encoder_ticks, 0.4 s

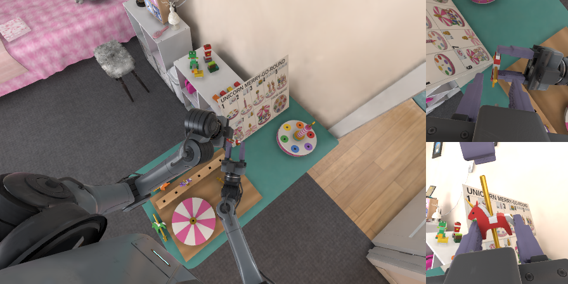R joints 4 0 -56 66 35 37 -7, 472 102 197, 82 45 35, 32 -87 37, 48. L joints 4 8 -26 128 46 -106 -80, 440 129 288, 38 -25 -89, -87 -43 -25, 40. Torso joints 593. Base. Head 35 69. Camera 206 32 880, 30 21 -93, 58 -82 0
2095,2046,1411,2798,2441,2474,1963,48,2099,2138,1752,3505,2566,842,1133,40,593,0,0,2048,2449,2830

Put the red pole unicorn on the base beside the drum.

2095,2046,1412,2798,2441,2474,1963,38,2099,2138,1752,3505,2566,842,1132,40,593,0,0,1927,2449,2830
